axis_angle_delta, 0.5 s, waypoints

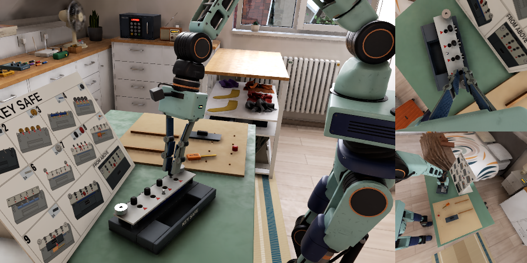R 426 366 85, 5 25 -97, 99 -16 1, 13. Base. Camera 120 995 476, 33 -86 -40, -92 -38 5

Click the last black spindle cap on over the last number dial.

position: 0.0 0.0 -0.9; rotation: -0.67 -0.71 -0.22 0.1; gripper: 0.7
base: 0.0 0.0 0.0
